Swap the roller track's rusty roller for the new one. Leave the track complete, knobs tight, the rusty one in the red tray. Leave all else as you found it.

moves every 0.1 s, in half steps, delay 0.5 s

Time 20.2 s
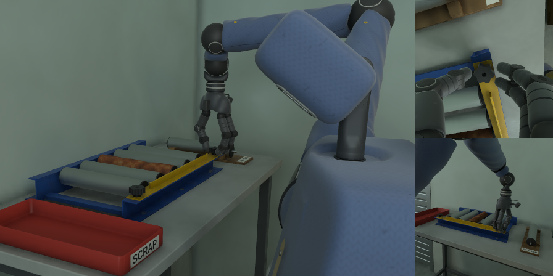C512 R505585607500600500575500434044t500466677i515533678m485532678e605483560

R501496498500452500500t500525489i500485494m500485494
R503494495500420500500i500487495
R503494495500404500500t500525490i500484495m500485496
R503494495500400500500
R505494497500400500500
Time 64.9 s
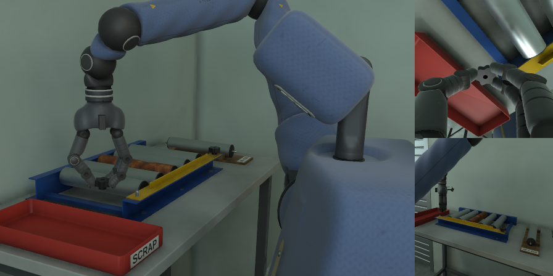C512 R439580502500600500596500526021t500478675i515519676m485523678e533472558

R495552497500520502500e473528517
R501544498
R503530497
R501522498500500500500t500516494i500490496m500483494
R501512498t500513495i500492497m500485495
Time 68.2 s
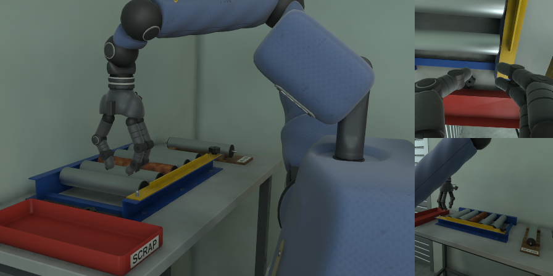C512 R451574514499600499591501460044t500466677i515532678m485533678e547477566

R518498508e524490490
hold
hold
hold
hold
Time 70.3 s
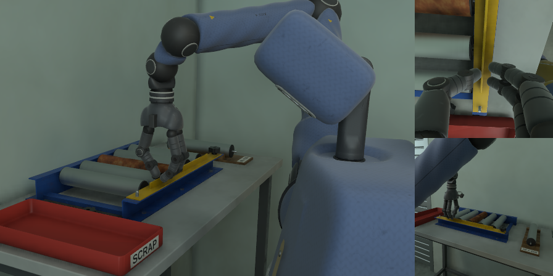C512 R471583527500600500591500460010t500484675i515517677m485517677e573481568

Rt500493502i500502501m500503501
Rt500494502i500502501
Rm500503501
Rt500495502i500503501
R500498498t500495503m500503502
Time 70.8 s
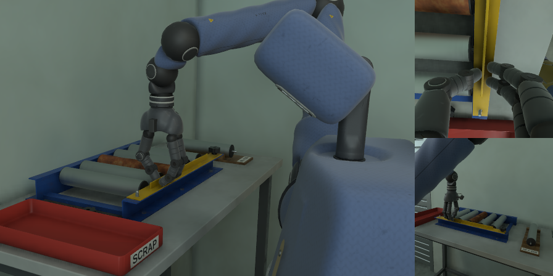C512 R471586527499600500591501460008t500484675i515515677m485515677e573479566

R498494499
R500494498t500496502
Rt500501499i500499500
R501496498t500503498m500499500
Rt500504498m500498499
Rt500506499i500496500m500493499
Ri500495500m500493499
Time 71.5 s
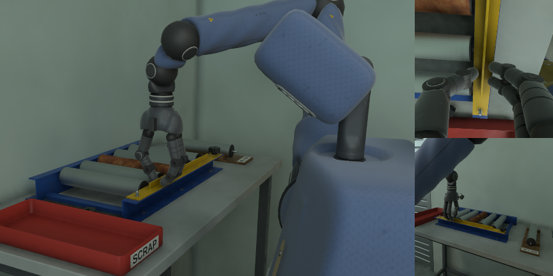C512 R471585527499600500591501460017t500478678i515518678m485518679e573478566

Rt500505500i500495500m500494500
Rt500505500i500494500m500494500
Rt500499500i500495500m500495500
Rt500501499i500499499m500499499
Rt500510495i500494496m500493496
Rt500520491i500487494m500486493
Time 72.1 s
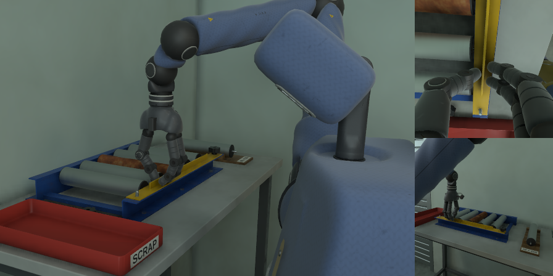C512 R471585527499600500591501460008t500484676i515515678m485514678e573478566

Rt500525487i500483492m500482491
Ri500483492m500482491
Rt500523488
hold
hold
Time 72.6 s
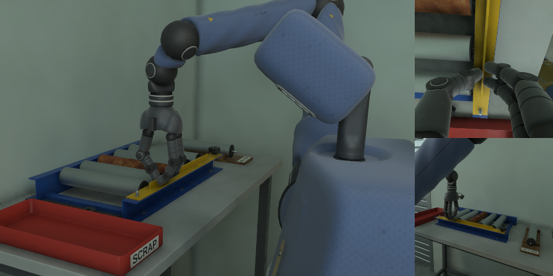C512 R471585527499600500591501460000t500487676i515509677m485509678e573478566

R501494498
R501490498498500500500
R502486500496500501500
R502482500
R502482500497500503500
R501482498497500503500
R502484500
R501488498498500500500
R501490498
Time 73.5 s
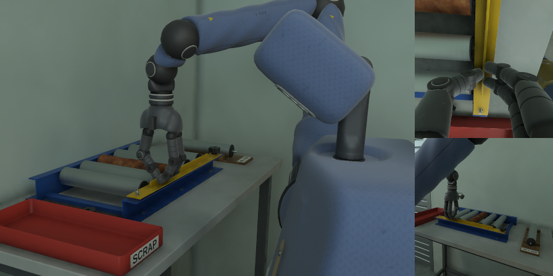C512 R471584527500600499592500460000t500489676i515509677m485509677e574479566

hold
hold
hold
hold
R505494497
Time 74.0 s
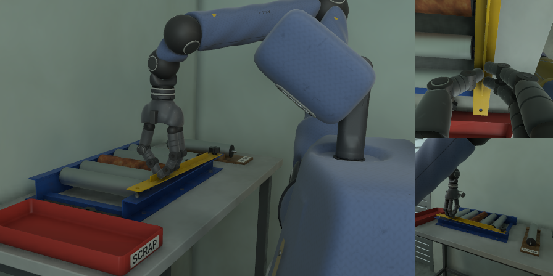C512 R471581528498600496592500460000t500489676i515509677m485509677e577480567

R511494493500498502500
R522496488500492502500
R531498486502490500500
R533502485504488499500
R533506485504488499500
R526508487504492499500
R518510489503494497500
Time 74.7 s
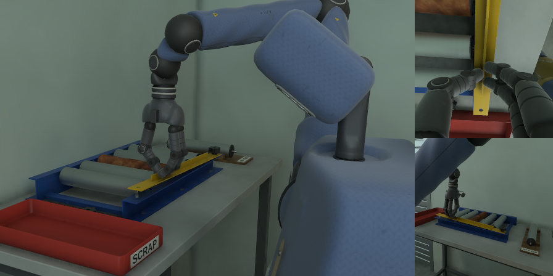C512 R471581527498600496592500460000t500489676i515509677m485509677e578481567

R511508493
R505504495502498500500
R501498498502500500500
hold
hold
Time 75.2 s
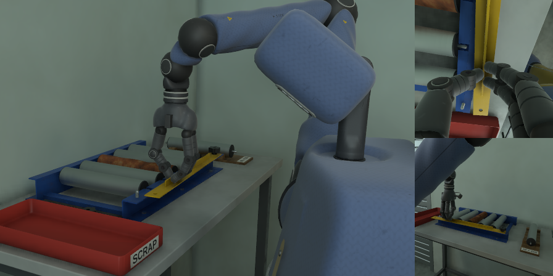C512 R480583524499600498595501469000t500489676i515509677m485509677e583482567

hold
R501496498t500512495i500491497m500490496
Rt500501500i500499500m500499500
R501494498t500499500i500501500m500501500
Rt500498499i500503499m500503499
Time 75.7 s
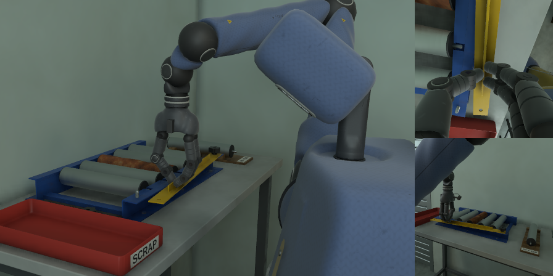C512 R481585524500600500596500471000t500489676i515509677m485509677e582481566

R501490498t500497499i500503499m500503499
R501482498t500492500i500509500m500510500
R499466502500506500500t500483501i500517501m500517501
R492452510500514500500t500478501i500523501m500523501
R478452528500532500500
R465462548502552501500
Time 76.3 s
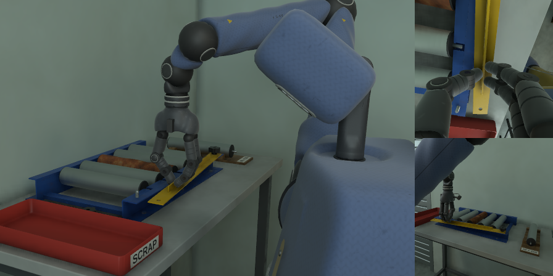C512 R481585524500600500596500471002t500486676i515511678m485511678e582481566

R453480566502572500500e476488494
R447496575500584500500e469478483
R444502580502588501500e463484491
R445500582504588501500
R443502583502590501500
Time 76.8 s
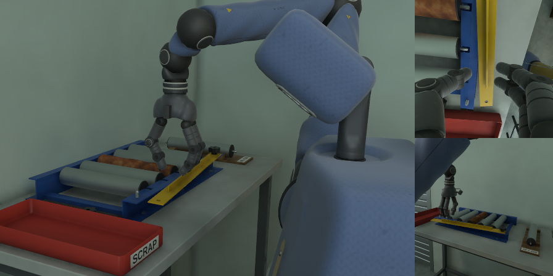C512 R479577525500600500593500464042t500466677i515531678m485531678e583477563

R443504583502590501500
R444502580502586501500
R448502573502580501500
R462500555502562501500
R476500535504540501500
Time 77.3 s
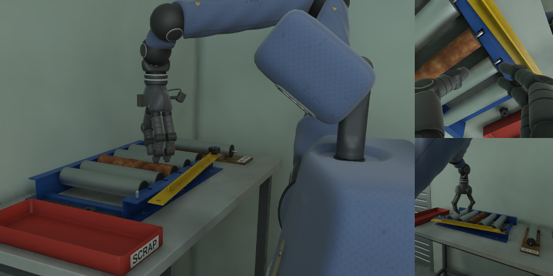C512 R466574545500600500547499412054t500461677i515537678m485537678e574473561

R489498515504520501500
R498496500502506501500
R501496498
hold
hold
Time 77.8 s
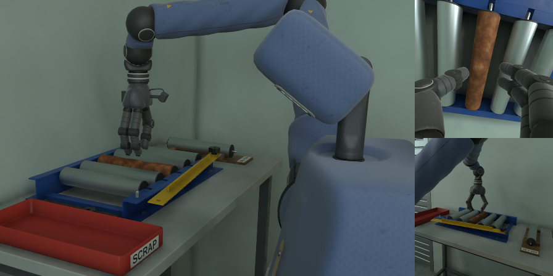C512 R451576568501600499467499405054t500461677i515537678m485537678e561476565

hold
R501502496
R501510496
R501522498
R501530498
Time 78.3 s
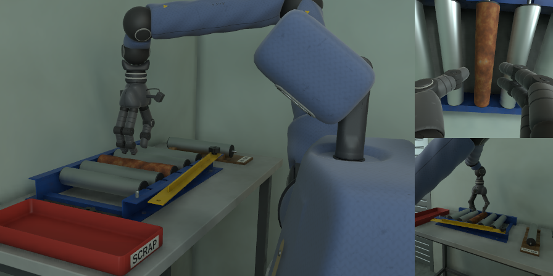C512 R449576570500600500459500409054t500461677i515537678m485537678e559476565

R501534498
R501532496
R501526496
R501522498
R501520498
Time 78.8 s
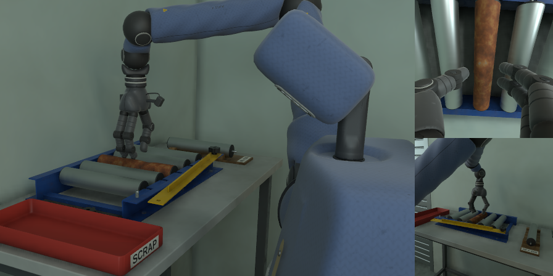C512 R449580570500600500459500409054t500461677i515537678m485537678e559478566

R501520498
R501514498
R501508498
R501504496m500503500
R501502496i500503500
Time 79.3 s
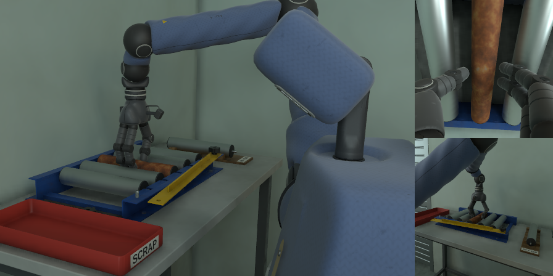C512 R449587570500600500459501409054t500461677i515537678m485537678e558482570

Ri500504501m500504500
Ri500505501m500505500
Rt500504500i500498501m500498501
Rt500512500i500496500m500496500
Ri500495500m500496500
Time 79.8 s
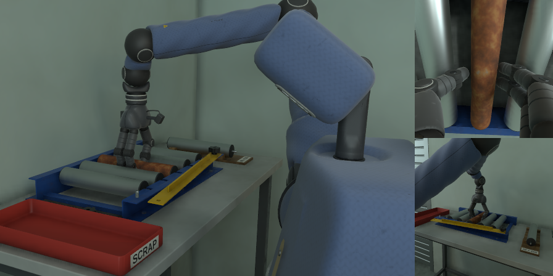C512 R449591570500600500459500409051t500461677i515534678m485534678e558484572

Rt500501500i500499500m500499500
Rt500510496i500492498m500492498
Rt500520493i500484496m500485496
Rt500527490i500480494m500480494
hold
Rt500527491i500479494m500479494
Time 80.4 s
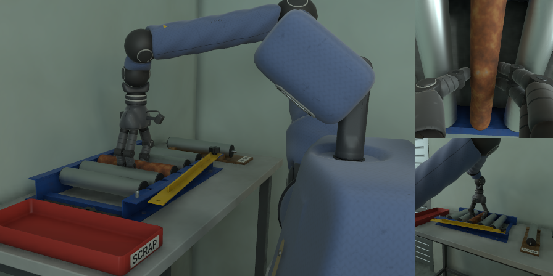C512 R449591570500600500459500409044t500465677i515532678m485532678e558484572

hold
hold
R501494498500500498500
R500490498497500495500
R500482498495500489500
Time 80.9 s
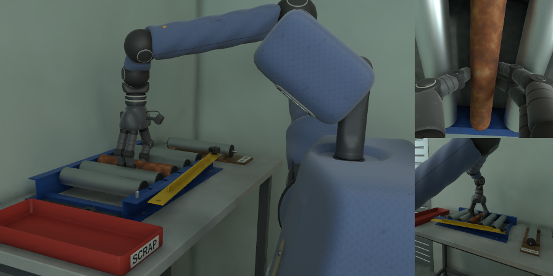C512 R449591570500600500459500409042t500467676i515531678m485531678e557484572

R498472500494500485500
R500468500494500483500
R503468497494500485500
R509472494495500489500e471478474
R518478491e490478476
R524480490e512474474
R524474488503500503500e529480482
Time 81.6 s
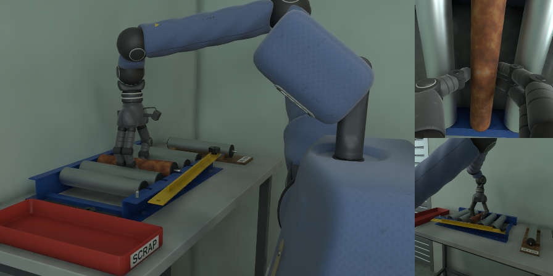C512 R448589570507600497459500409042t500467676i515531678m485531678e551480568

R520460489504500509500e548492496
R514448488506500515500e560498501
R505448478509500518500e561502503
R496456460508500516500e548504502
R486470436505500511500e518500499
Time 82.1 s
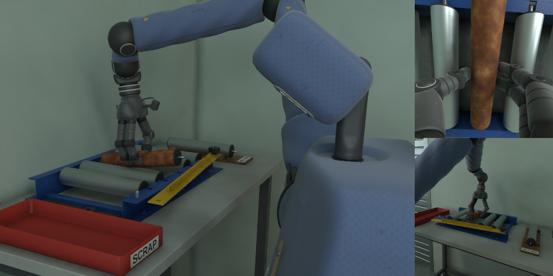C512 R452584569515599493459500409042t500467676i515531678m485531678e548473561

R478484415e492500500
R474492399500500502500e473504507
R475494395
R477494394
R478494396
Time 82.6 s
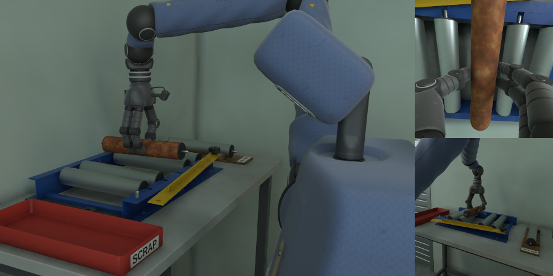C512 R454574565504600498459500409042t500467676i515531678m485531678e562471560

R475494395e456494490
R475494395e450502496
R475496395e440514509
R475496395e435516510
R475496395e436504493
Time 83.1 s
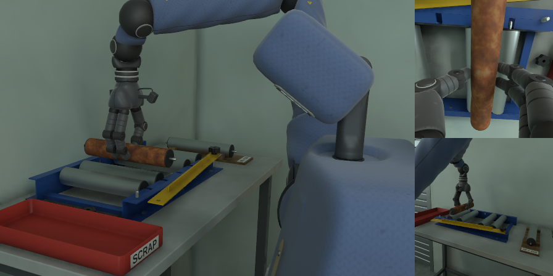C512 R448572541500600501459501409042t500467676i515531678m485531678e556469557

R475496393e432506491
R475494393e426512492
R476496397e428508485
R477500403e423516491
R481506408498498500500e425518488
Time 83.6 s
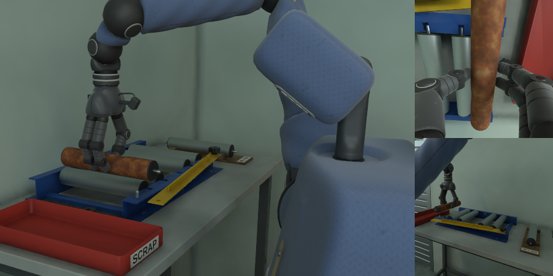C512 R440572511500600501459501409042t500467676i515531678m485531678e541468555

R483518424
R489526439
R495520458e461518502
R498512476e470524512
R499504490e485518512
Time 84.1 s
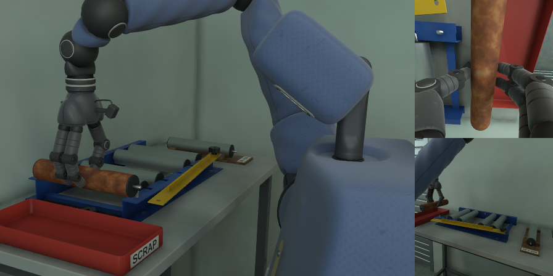C512 R433573484500600501459501409042t500467676i515531678m485531678e521468549

R501498496e496508507
Re500502506
hold
R501496498
R501504498
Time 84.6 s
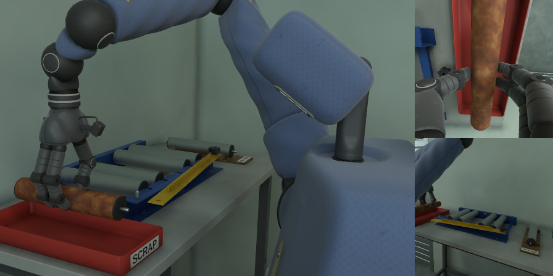C512 R430579470500600501460501408042t500467676i515531678m485531678e508471546

R503514495
R505530495
R505542495e469538524
R503546497e459554535
R501542498e466546527
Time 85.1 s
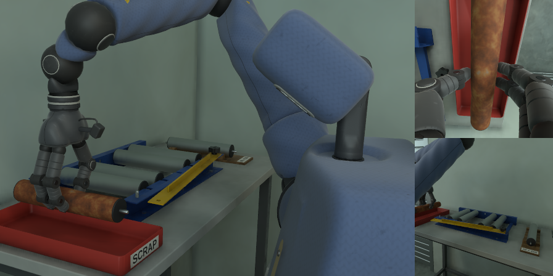C512 R430579469500600500460500408042t500467676i515531678m485531678e507472546

R503528497e481526515
R503518497e490514509
R501506498e496508507
R501502498e497506505
Re499506504
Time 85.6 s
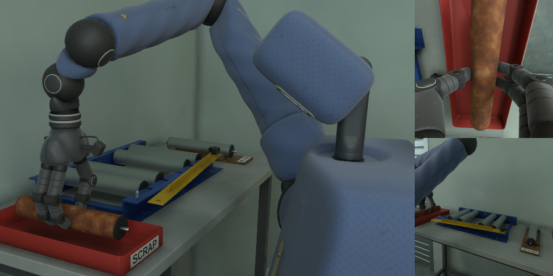C512 R431590469500600500460500408042t500467676i515531678m485531678e501479550

hold
hold
hold
R501502498t500513496i500489497m500489497
Rt500499500i500499500m500499500
R502500500t500499500i500501500m500501500
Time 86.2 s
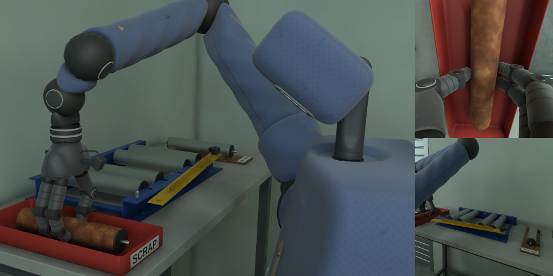C512 R431595469500600500460500408042t500467676i515531678m485531678e498482552

Rt500498500i500503500m500503500
R502494500t500497500i500504500m500504500
R501482498t500494500i500507500m500507500
R502462500
R502446501t500497500i500503500m500503500
R503430505
R507424513e540478502
R512430530
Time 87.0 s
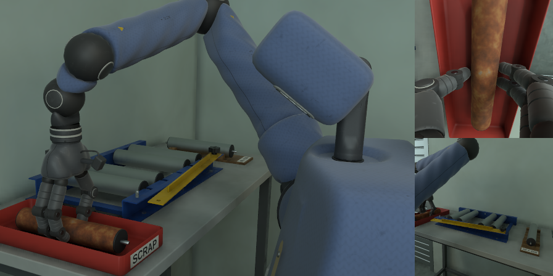C512 R431595469500600500460500408049t500464676i515535678m485535678e498482552

R517448549
R525472572
R531488589e572508541
R535496596e584506539
R535498598e582508537
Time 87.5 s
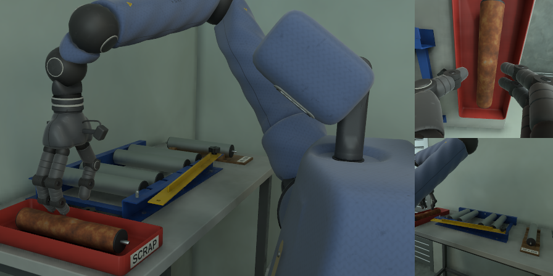C512 R431581471500600500460500408058t500459676i515540678m485540678e506477551

R535498596e586496522
R535500598e594480503
R538498600e588488505
R536498600e581492502
R534500603e572502508
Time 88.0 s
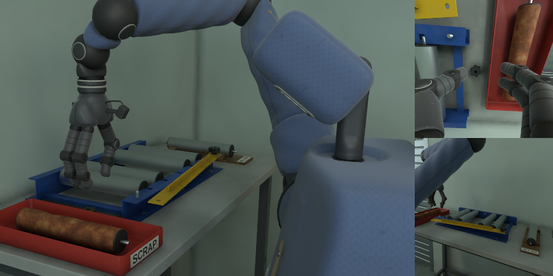C512 R439574494500600499460499408058t500459676i515540678m485540678e525477560

R536500602e569500503
R536500600e563496496
R535496598e557498498
R536496600e554490486
R534498601e546492486
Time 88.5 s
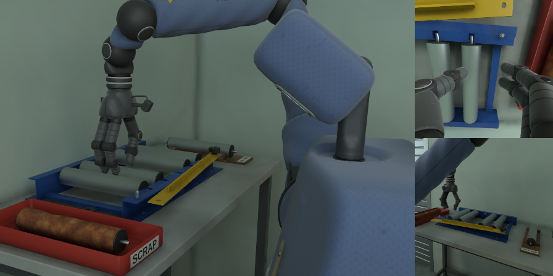C512 R448574521500600499460499408058t500459676i515540678m485540678e548475564

R536498600e539504500
R535500598e533496492
R536500600504502499500e529482476
R536496600e523488484
R536494600e518502499
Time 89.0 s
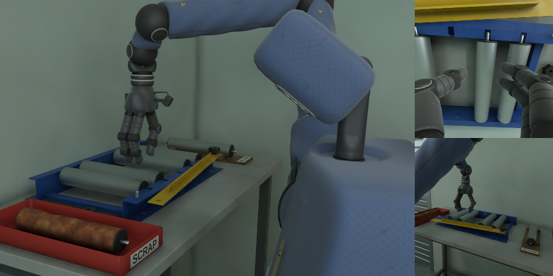C512 R458575549500600499460499408058t500459676i515540678m485540678e566475564

R534498603e514508505
R534498601
R536498600
R536498600
R535498598
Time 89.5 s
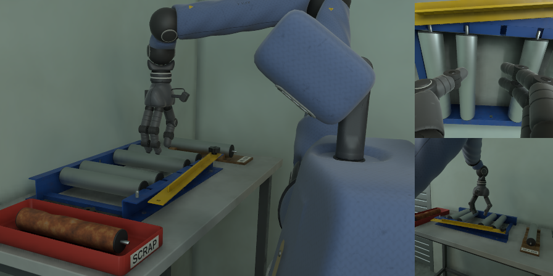C512 R466575573500600499460499409058t500459676i515540678m485540678e576474561

R534498603
R534498603
R536498600
R536496600
R536496600
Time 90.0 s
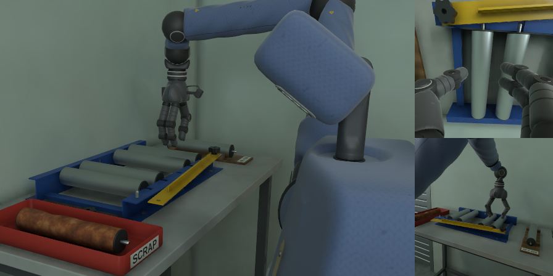C512 R476576603500600499459499409058t500459676i515540678m485540678e579476562

R534496601
R533498597e456506513
R531498591e454508514
R523494566e463512516
R515494544
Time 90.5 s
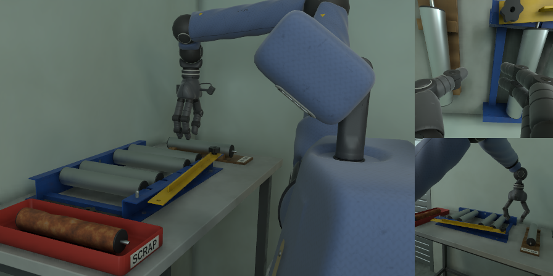C512 R484576628500600499459499409058t500459676i515540678m485540678e576478565

R509496520
hold
hold
hold
R500504498
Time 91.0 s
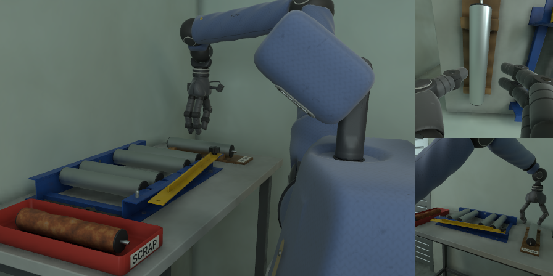C512 R493577653500600499459499409058t500459676i515540678m485540678e567479567

R500512498
R498526499
R498534499
R500538498
R502538500
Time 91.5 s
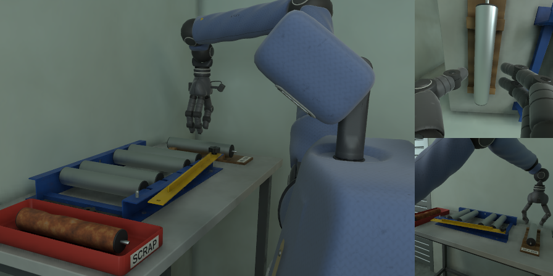C512 R493577655500600500459500409058t500459676i515540678m485540678e567480568

R501532498
R501528498
R501522498
R501520498
R501512498
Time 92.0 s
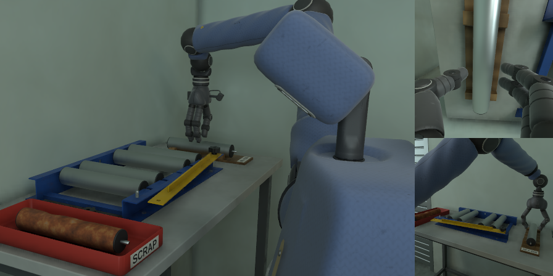C512 R493586655500600500459500409058t500459676i515540678m485540678e568484571

R501508498
hold
hold
hold
Rt500508500i500491500m500491500
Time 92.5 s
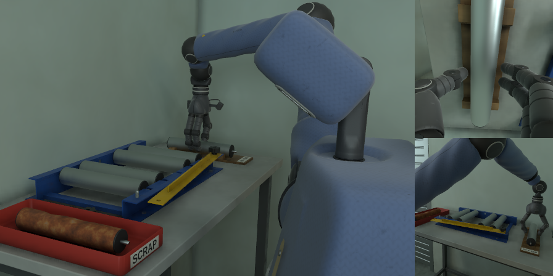C512 R493594655500600500459500409058t500459676i515540678m485540678e570488574

Rt500512500i500487500m500488500
Rt500512500i500488500m500488500
Rt500501499i500500499m500500499
Rt500511496i500493497m500493497
Rt500521493i500485495m500486495
Rt500525491i500482494m500482494
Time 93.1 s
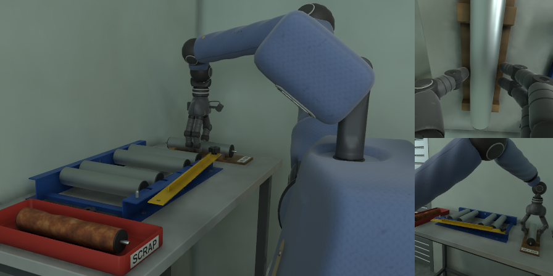C512 R493594655500600500459500409049t500463676i515535679m485535678e570489575

Rm500483495
Rt500526491i500480494m500480495
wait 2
R501488496
R501480496
R500462494
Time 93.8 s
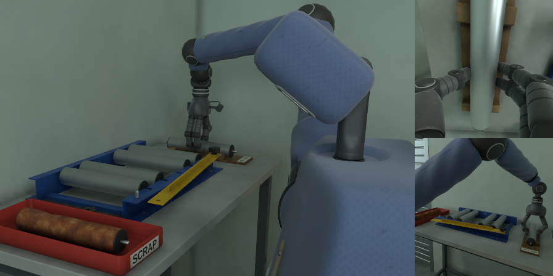C512 R493595655500600500459500409042t500467676i515531678m485531677e570489575

R500444494
R497422488
R493414481500500498500
R487426464
R476444446500500498500
R469462425499500496500
R463476412497500497500
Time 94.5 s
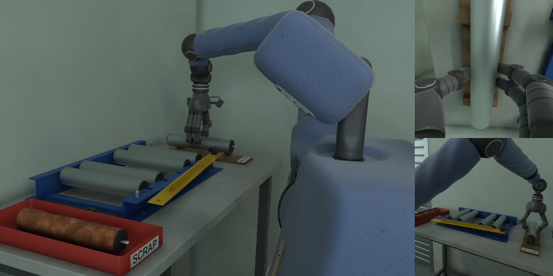C512 R492589655500600500459500409042t500467676i515531678m485531678e570486573

R459484403497500497500
R458488401497500497500
R458490399497500497500
R458492401497500497500
R458492401495500497500
